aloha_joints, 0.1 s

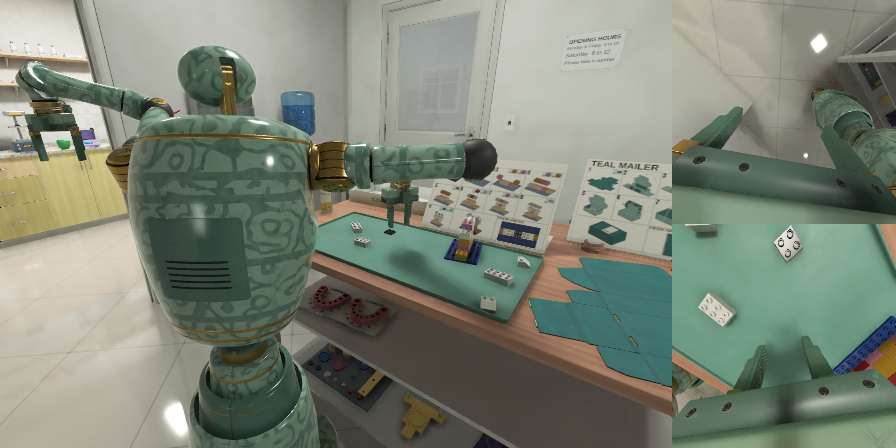R joints 73 96 -67 128 -123 100 -21, 349 -428 94, 0 -1 -100, 39 -92 1, 48. L joints 124 12 63 99 13 136 8, 252 580 335, 0 0 -100, 0 -100 0, 110. Torso joints 246. Base. Camera -642 -295 453, 94 7 -34, 7 -100 -2
[2.160, 0.210, 1.097, 1.735, 0.228, 2.373, 0.147, 1.00, 1.270, 1.684, -1.176, 2.237, -2.146, 1.752, -0.371, 0.44, 0.246, 0.000, 0.000, 0.000]

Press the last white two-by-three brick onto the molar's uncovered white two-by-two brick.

[2.160, 0.211, 1.098, 1.734, 0.228, 2.373, 0.147, 1.00, 1.243, 1.586, -1.169, 2.294, -2.208, 1.768, -0.381, 0.44, 0.246, 0.000, 0.000, 0.000]
